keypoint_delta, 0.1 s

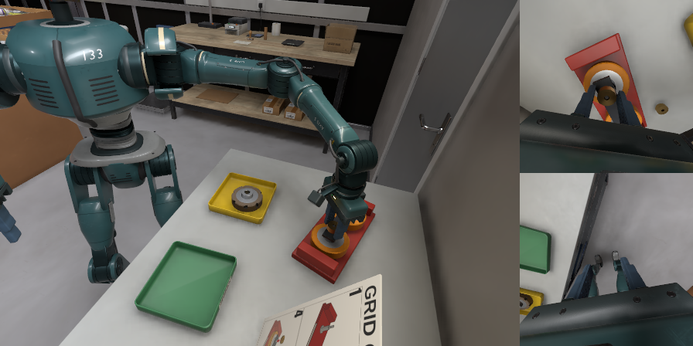R -436 376 283, -1 100 -1, -97 -1 -25, 51. L 202 492 427, 0 100 1, -27 -1 96, 38. Base. Camera 583, 3 61 79, 100 -4 0

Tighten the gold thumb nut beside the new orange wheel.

R500500500 L500500500476500487524500513 B500500500
